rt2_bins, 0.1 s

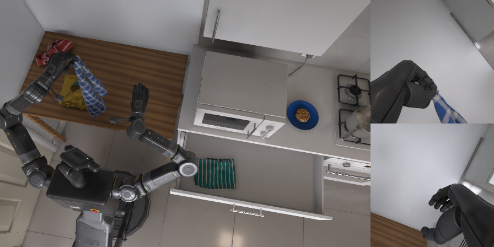R 495 -192 1250, 65 23 -72, 75 -8 66, 48, tips 14 15 124, 21 78 126, 4 78 126, -13 77 122, -28 80 109. L 553 82 1378, 73 -32 -60, -56 22 -80, 0, tips 15 -51 119, 17 -57 125, 3 -53 124, -12 -49 122, -27 -52 109. Base. Camera -52 -452 2441, 34 0 -94, 14 -99 5

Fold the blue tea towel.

0 128 128 119 131 133 129 130 128 128 128 128 128 128 128 128 128 128 128 128 128 128 128 135 127 129 131 127 118 255 128 128 128 128 128 128 128 128 128 128 128 128 128 128 128 128 128 128
